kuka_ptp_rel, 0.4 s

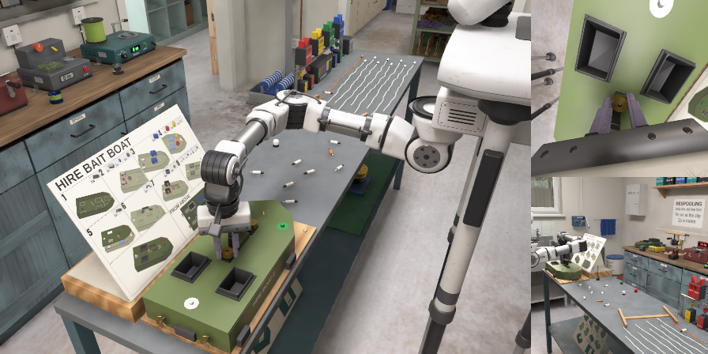R joints -1 97 -86 95 -82 93 -28, 589 404 102, 0 0 -100, 83 56 0, 26. Torso joints 631. Base. Camera 164 1028 790, 39 -74 -55, -89 -45 -2

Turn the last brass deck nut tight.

PTP_REL {A1 0.18, A2 1.39, A3 -1.23, A4 -0.31, A5 1.40, A6 -1.43, A7 48.12}
GRIP(24.4)
